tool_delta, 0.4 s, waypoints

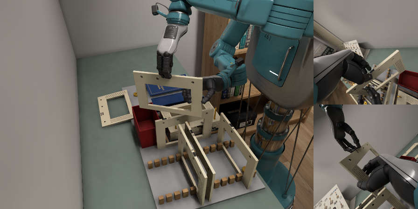R 99 486 607, -34 2 -94, -94 -1 34, 29, tips 16 25 124, 24 69 125, 7 68 126. L 11 397 632, 0 100 0, 33 0 94, 9, tips 15 -35 124, 24 -59 125, 5 -59 125. Base. Camera 748, -3 64 77, 100 5 0

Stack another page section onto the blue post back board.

R500500500500500500486t500519495i499490498m500490497 L500500500500500500511t500505500i500495500m501494500 B500500500
